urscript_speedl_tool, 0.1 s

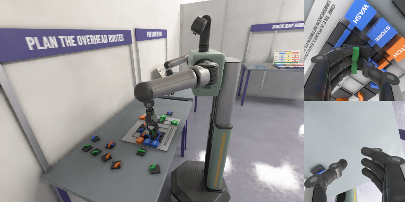R 162 588 1466, 4 100 3, 72 -5 70, 26, tips 0 -23 145, 23 21 146, 0 21 146, -23 21 146. L -33 653 903, 5 100 0, -98 5 -20, 6, tips 0 13 144, 23 -11 146, 0 -11 146, -23 -11 146. Base. Camera 1550, -2 41 91, 100 6 0

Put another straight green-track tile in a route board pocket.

speedl(in_tool([0.000, 0.000, 0.000, 0.00, 0.00, 0.00]), a=5) # right
rq_move(202) # right
set_thumb([0.000, 0.000, 0.000]) # right
set_index([0.000, 0.000, 0.000]) # right
set_middle([0.000, 0.000, 0.000]) # right
set_ring([0.000, 0.000, 0.000]) # right
speedl(in_tool([-0.248, -0.104, 0.009, -0.01, 0.07, 0.88]), a=5) # left
rq_move(255) # left
set_thumb([0.000, 0.000, 0.000]) # left
set_index([0.000, 0.000, 0.000]) # left
set_middle([0.000, 0.000, 0.000]) # left
set_ring([0.000, 0.000, 0.000]) # left
set_base([0.000, 0.000, 0.00])
